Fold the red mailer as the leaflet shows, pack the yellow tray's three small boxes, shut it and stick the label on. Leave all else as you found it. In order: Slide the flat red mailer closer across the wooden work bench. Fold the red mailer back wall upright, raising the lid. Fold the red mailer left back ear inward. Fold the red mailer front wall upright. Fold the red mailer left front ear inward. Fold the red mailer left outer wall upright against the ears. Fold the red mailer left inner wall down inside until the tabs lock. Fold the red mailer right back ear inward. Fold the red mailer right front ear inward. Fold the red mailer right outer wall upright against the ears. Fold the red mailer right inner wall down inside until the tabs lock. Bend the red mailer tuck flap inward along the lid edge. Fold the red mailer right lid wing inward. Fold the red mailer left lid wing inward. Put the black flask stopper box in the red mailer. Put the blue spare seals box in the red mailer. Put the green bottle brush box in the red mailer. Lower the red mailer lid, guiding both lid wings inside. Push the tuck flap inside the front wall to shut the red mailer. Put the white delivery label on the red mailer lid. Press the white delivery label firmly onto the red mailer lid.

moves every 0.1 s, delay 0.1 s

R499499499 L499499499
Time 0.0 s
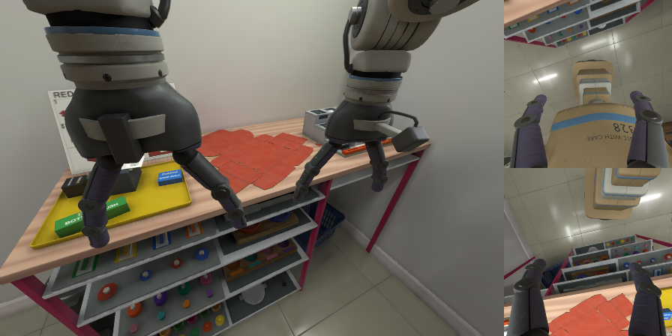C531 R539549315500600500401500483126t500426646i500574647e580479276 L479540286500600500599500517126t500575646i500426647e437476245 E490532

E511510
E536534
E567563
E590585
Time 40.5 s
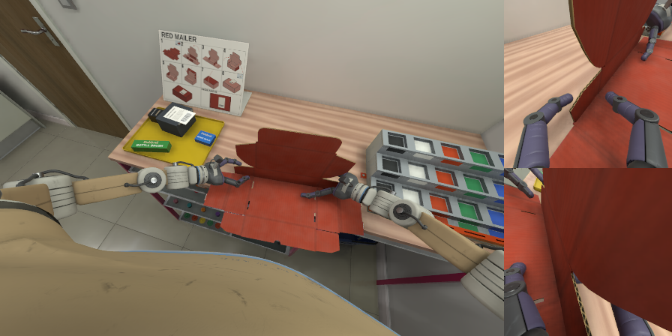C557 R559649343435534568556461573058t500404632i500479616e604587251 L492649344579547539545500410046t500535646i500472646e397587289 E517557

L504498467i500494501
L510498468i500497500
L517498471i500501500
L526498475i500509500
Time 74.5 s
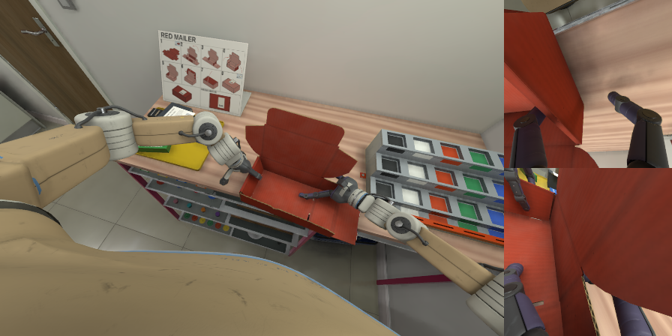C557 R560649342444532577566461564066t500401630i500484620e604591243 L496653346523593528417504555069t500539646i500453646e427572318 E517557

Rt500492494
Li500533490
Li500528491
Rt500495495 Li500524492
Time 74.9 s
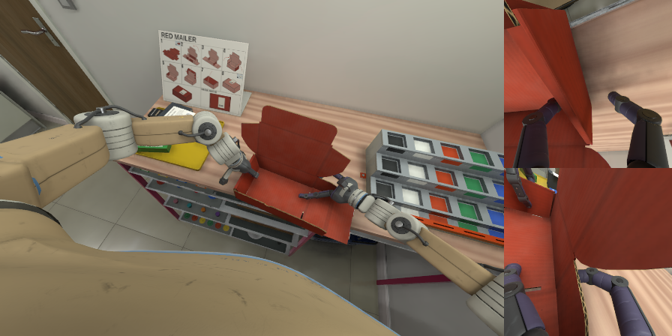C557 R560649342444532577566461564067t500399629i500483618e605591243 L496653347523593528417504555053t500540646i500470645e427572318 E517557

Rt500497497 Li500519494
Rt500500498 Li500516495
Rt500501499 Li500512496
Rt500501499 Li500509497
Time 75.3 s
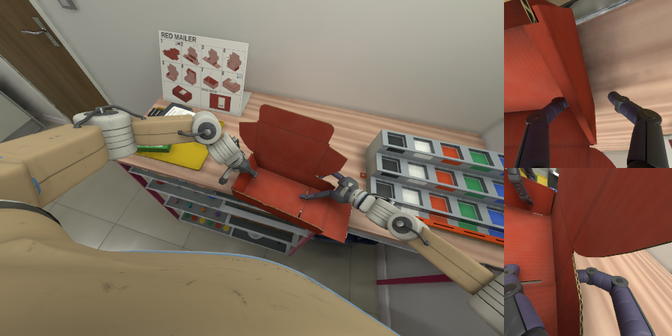C557 R561649342444533576566462565068t500398627i500483618e605590243 L495653347523593528417504555048t500540646i500475644e427572318 E517557

Rt500499499 Li500507498
Rt500496498 Li500505499
Li500503500
Rt500495497 Li500501500
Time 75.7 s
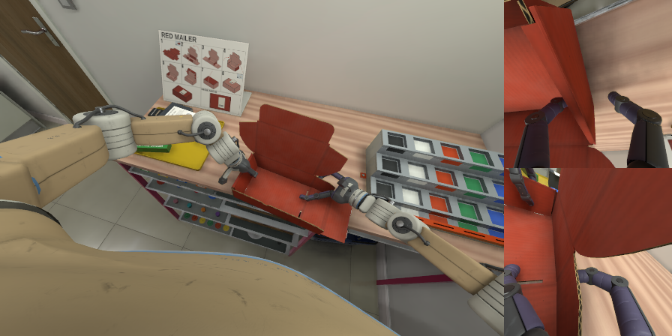C557 R561649342444533576565461565067t500399627i500483618e606590243 L495653347523593528417504555050t500540646i500473645e427571318 E517557

Rt500494496 Li500499500
Rt500494495 Li500498500
Rt500494495 Li500497501
Rt500496496 Li500496501
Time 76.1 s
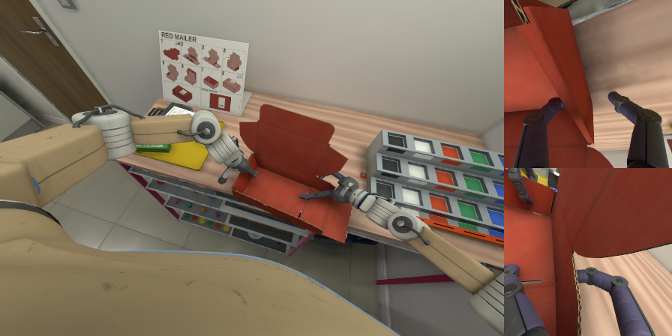C557 R561649342444533576566461565068t500398628i500482618e606590243 L495652347523593528417504555053t500540646i500470645e427571318 E517557

Rt500498497 Li500496501
Rt500500498 Li500496500
Rt500501499 Li500497500
Rt500501500 Li500498500
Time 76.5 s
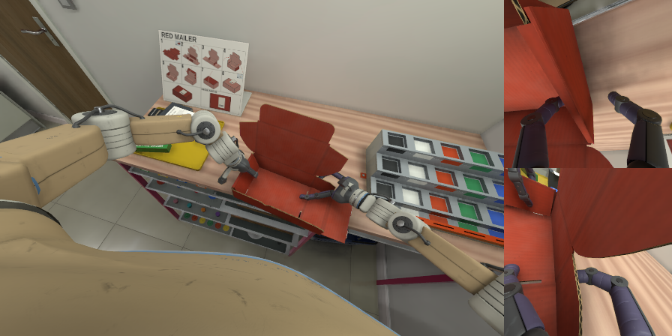C557 R561649342444533576565461565067t500398627i500482617e606590243 L495652347523593528417504555059t500540646i500464646e427571318 E517557

Rt500499499 Li500499500
Rt500496498
Rt500495497
Rt500495497
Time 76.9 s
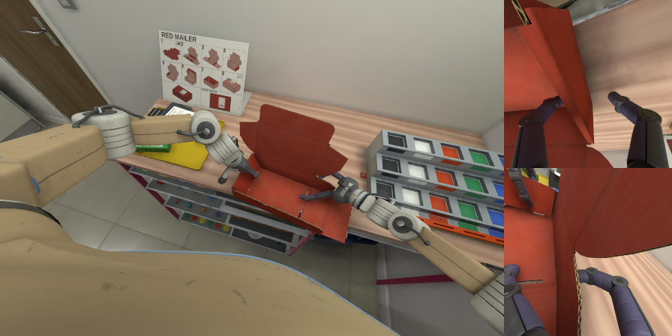C557 R561649342444533576565461565067t500399627i500483618e606590243 L495652347523593528417504555062t500540646i500461646e427571318 E517557

Rt500494495
Rt500494495 Li500501501
hold
Rt500495496
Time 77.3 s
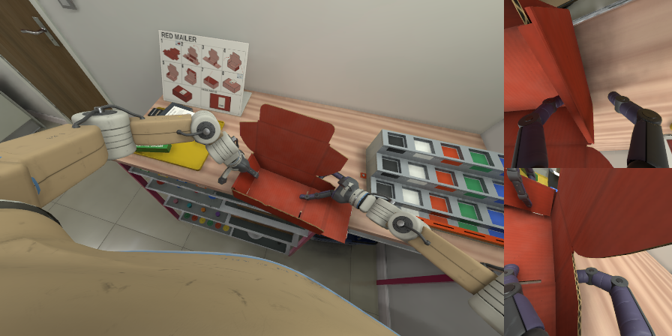C557 R561649342444533576565461565068t500397627i500482617e606590243 L495652347523593528417504555063t500540646i500460646e427571318 E517557

Rt500496497
Rt500498498 Lt500493500i500500499
Rt500500498 L500500498t500488500
L501501497t500488500
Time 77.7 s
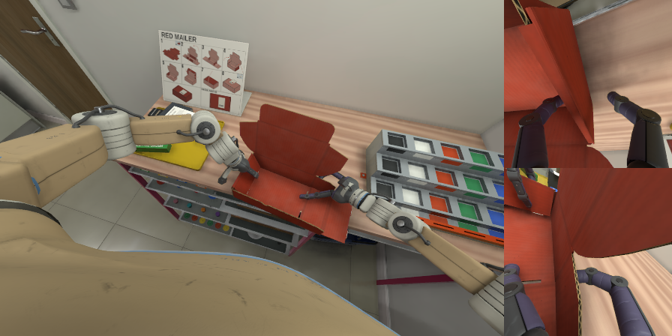C557 R561649342444533576566461565068t500398628i500482617e606590243 L495652347523593528417504555060t500537646i500459647e427571318 E517557

Rt500501499 L501501497500501500500t500498499i500506500
L502500497t500491497i500523497
Rt500498499 L501500497t500481492i500540488
Rt500496498 L501501497500501501500t500472488i500547480
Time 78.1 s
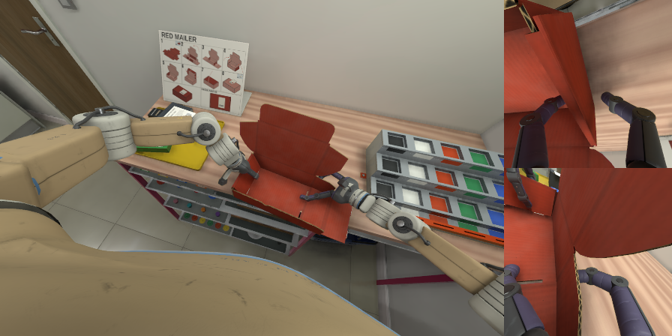C557 R561649342444533576565461565067t500399626i500483618e606590243 L496653346523593528417504556042t500526645i500467646e427572318 E517557

L501501497t500480491i500535484
Rt500495496 L499500498501501500500t500482494i500533485
L500500496t500488497i500523492
L500501495500501500500t500494500i500511498
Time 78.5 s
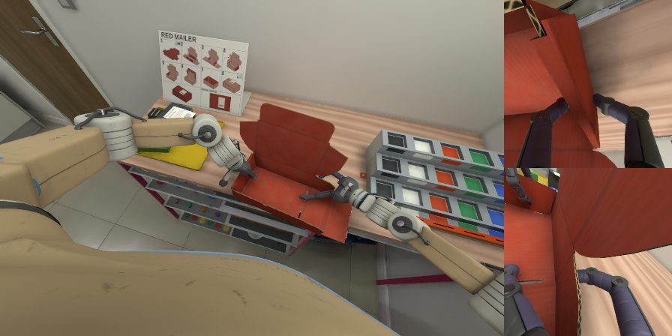C557 R561649342444533576566461565068t500398627i500483618e606590243 L496653345523593528418503556010t500513641i500486642e427572318 E517557

L502501494t500501502i500498502
L502502494499502500500t500505503i500491503
Lt500505502i500489503
Lt500504501
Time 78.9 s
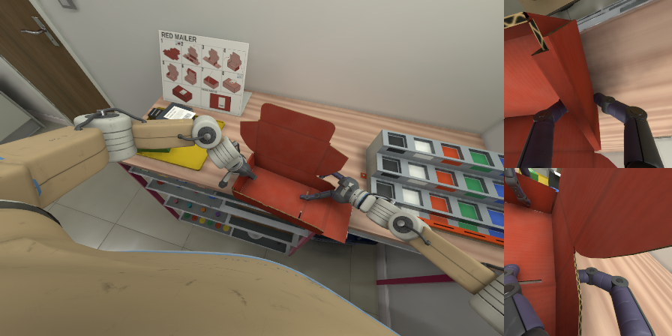C557 R561649342444533576565461565068t500398627i500483618e606590243 L496654344524593528418504558016t500517644i500484644e427573317 E517557

Lt500509502i500493502
L501499499t500509502
Lt500506501i500498501
Lt500501500
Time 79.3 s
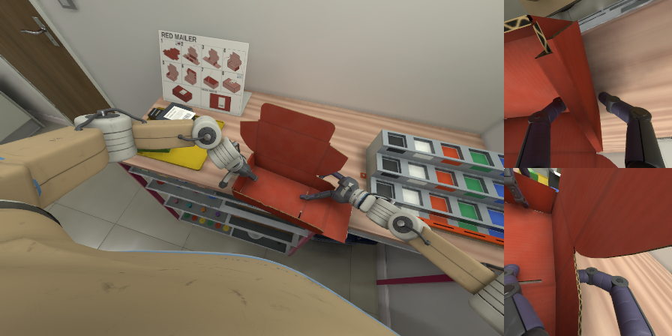C557 R561649342444533576565461565068t500398627i500483618e606590243 L496654344524593527419504558032t500524646i500476646e427573317 E517557

hold
hold
L501498499
L502498499501500500500
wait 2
L500499499
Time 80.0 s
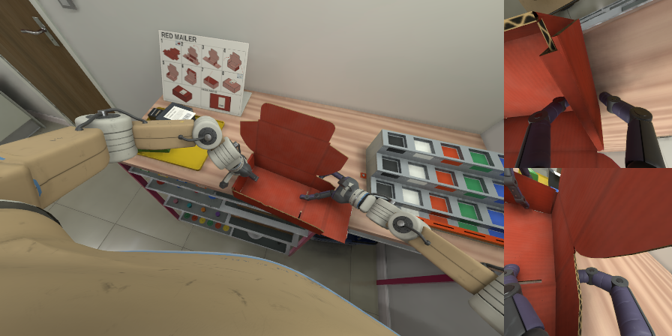C557 R561649342444533576565461565068t500398627i500483618e606590243 L497654344524593528419503558033t500526646i500476646e427573317 E517557

hold
hold
L500499498
hold
L500499498
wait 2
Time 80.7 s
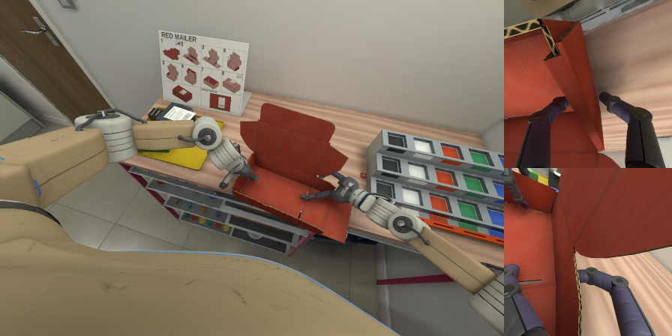C557 R561649342444533576565461565068t500398627i500483618e606590243 L497654343524593528419504558033t500526646i500476646e427573317 E517557

L499498500t500497500i500503500
L499498501t500495500i500505500
L499497502
L499498502t500495500i500505500
L498498501t500495500i500505500
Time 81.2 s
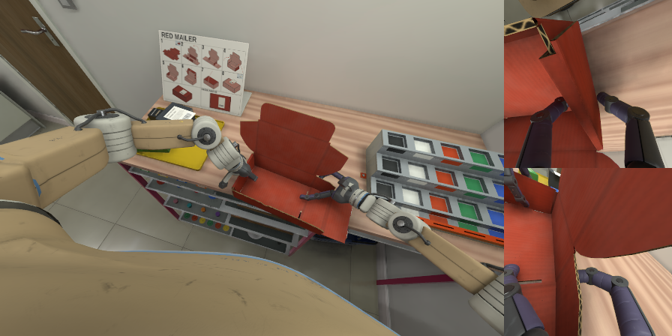C557 R561649342444533576565461565068t500398627i500483618e606590243 L496654344524593528419503558026t500521646i500479646e427573317 E517557

L498498501
L499497501t500495500i500505500
L499497501t500495500i500505500
Li500505500
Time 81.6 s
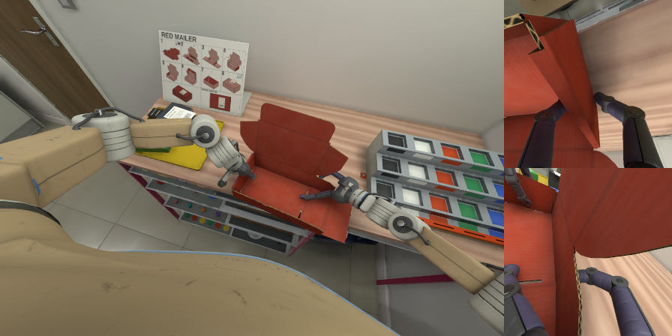C557 R561649342444533576565461565068t500398627i500483618e606590243 L496653345524593528419503558016t500516646i500484646e426572318 E517557

L500497500t500495500i500502500
L500497500t500499500i500502499
L500497500t500488494i500519491
L500497500t500477487i500536479
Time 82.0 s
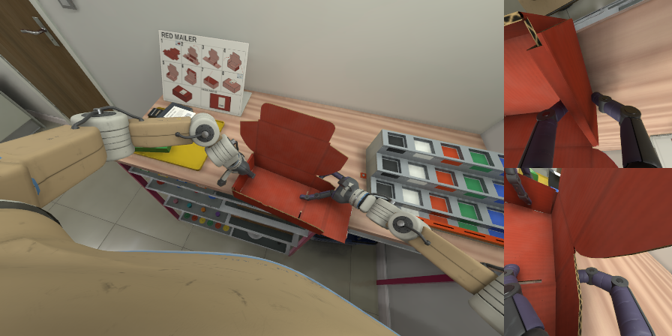C557 R561649342444533576565461565068t500398627i500483618e606590243 L495653345524593528419503558011t500513646i500485647e426572318 E517557

L500496500t500470481i500544468
Lt500472482i500542470
L501496499t500472483
Lt500473483
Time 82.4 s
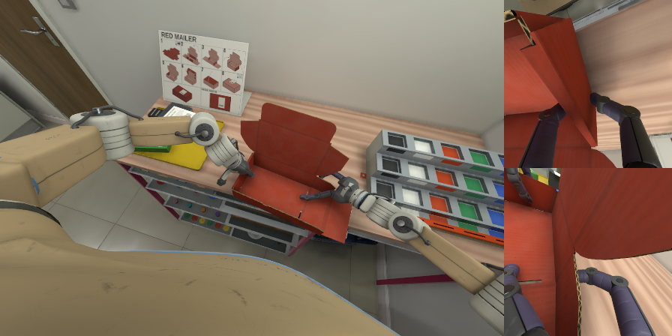C557 R561649342444533576565462565068t500398627i500483618e606590243 L495652345524593528419503558003t500509644i500490645e426572318 E517557

hold
hold
L501498499t500485493i500523488
L501499499t500499500i500501500
L501500499t500502500i500498500
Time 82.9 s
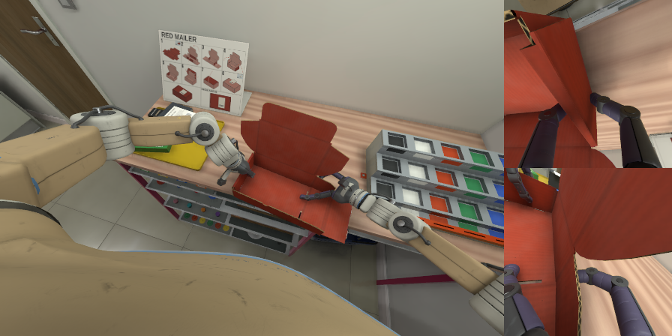C557 R561649342444533576565462565068t500398627i500483618e606590243 L495652345524593528418503558003t500510645i500490646e426572318 E517557

Lt500504500i500496500
L501499498t500510500i500490500
L501499498t500515500i500485500
L501499498i500488500
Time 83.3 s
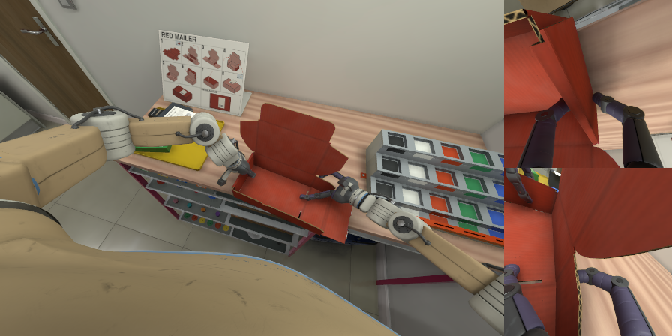C557 R561649342444533576565461565068t500398627i500483618e606590243 L496652345524593528419504558017t500517645i500483646e426572318 E517557

Lt500507500i500493500
L501498499
Lt500500501
hold
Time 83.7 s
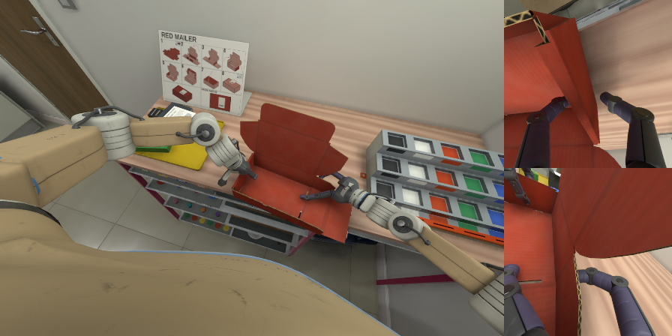C557 R561649342444533576565461565068t500398627i500483618e606590243 L496652345524593528419504558036t500527645i500474646e426572318 E517557

hold
hold
L496481498t500503500i500497501
L493463497
L489458498
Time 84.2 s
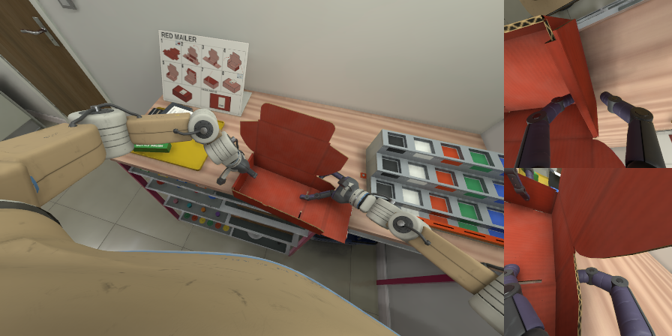C557 R561649342444533576565461565068t500398627i500483618e606590243 L495647345524593528419504558039t500528646i500473646e426571318 E517557

L486464499
L485479500
L487497501
L492507501
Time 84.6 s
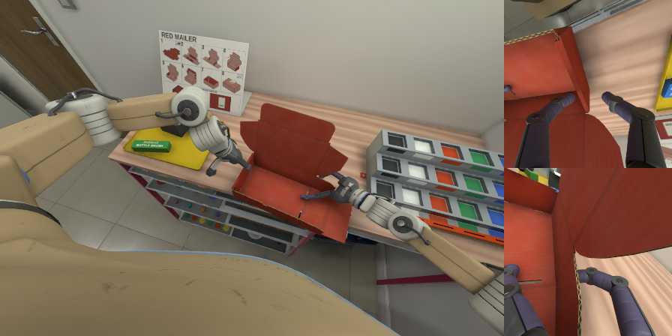C557 R561649342444533576565461565068t500398627i500483618e606590243 L489636345524593528419503558042t500530646i500471647e421565321 E517557

L497510500
L500510499
L499511499
Li500499501
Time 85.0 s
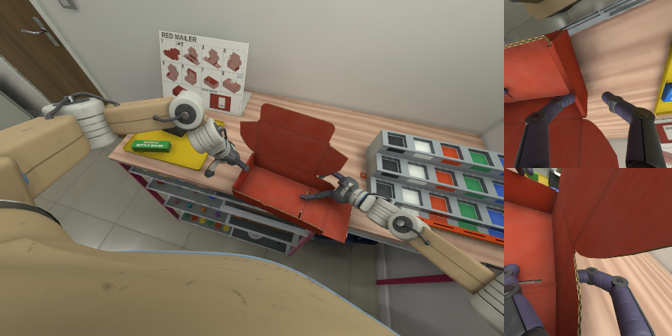C557 R561649342444533576565461565068t500398627i500483618e606590244 L489639345525593528419504558041t500530646i500472645e419566320 E517557

L498509500
L498508500
Li500498503
hold
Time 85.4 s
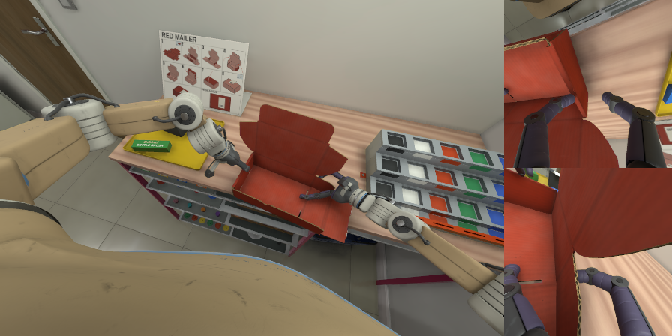C557 R561649342444533576565461565067t500398627i500483618e606590244 L489639345526593528419505558041t500530646i500472645e418566320 E517557

Rt500497497 L498507499500499503500i500498504
R502511495 L498507496500498503500
R502509495506498491500t500496497 L497507494501497502500i500498504
R502508496507497491500t500495497 L496508491501497502500
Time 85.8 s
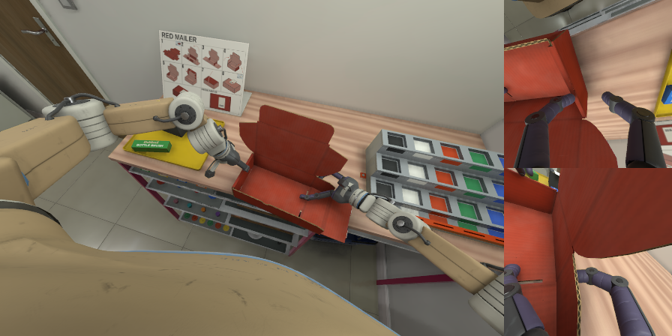C557 R561649342444534576565461565067t500399627i500483618e606590243 L489639345525593528418505556041t500530646i500473646e418566320 E517557

R501508497507496491500t500494496 L495508489500497503500i500496504
R501509496506495491500 L495508487500497503500i500495503
R500510496505495492500 L496503491501497502500
Rt500498498 L497499493500497501500i500503499
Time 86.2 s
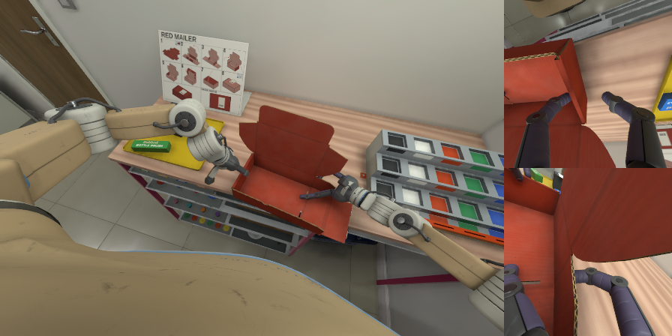C557 R560648342441533574562459567068t500397627i500482617e606589244 L487641341523593529415504552047t500530646i500466649e418568318 E517557

R501510495t500500499 Li500504499
R502510494 Li500505498
Rt500500499 L500499499i500506498
R500499500500500500500t500501499 Li500506498
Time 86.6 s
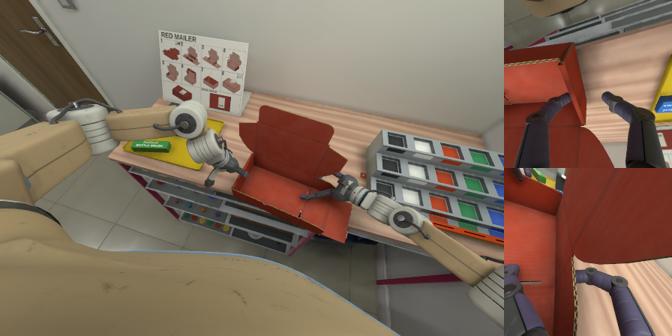C557 R560648342440533573560459569067t500398627i500482617e606589246 L486641340521593530414504550047t500530646i500467649e418568318 E517557

Li500507498
Rt500499499 Li500505498
Rt500498499 Li500501499
Rt500500502 Li500499500
